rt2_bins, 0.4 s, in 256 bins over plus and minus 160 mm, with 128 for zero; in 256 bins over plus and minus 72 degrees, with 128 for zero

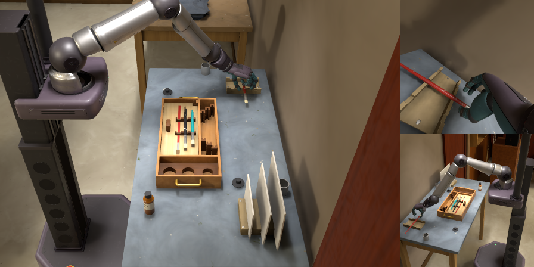R 686 298 53, 22 0 -98, 98 0 22, 35, tips 15 22 125, 24 72 125, 6 72 125, -10 40 66, -21 39 60. Base. Camera 446 -1165 1108, 3 74 -67, 100 -2 2

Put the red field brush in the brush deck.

0 127 127 111 128 128 128 194 128 134 127 128 123 128 128 123 128 128 128 128 128 128 128 128 128 128
